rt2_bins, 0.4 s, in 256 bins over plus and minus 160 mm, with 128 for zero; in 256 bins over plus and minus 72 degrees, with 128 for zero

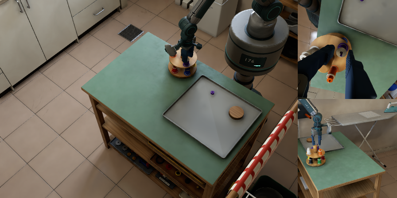R 339 -384 975, 0 0 -100, 92 -40 0, 37. Base. Camera 1568 -211 2331, -55 -18 -81, -26 96 -4

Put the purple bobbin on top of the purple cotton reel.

0 145 160 133 128 128 128 143 128 128 128
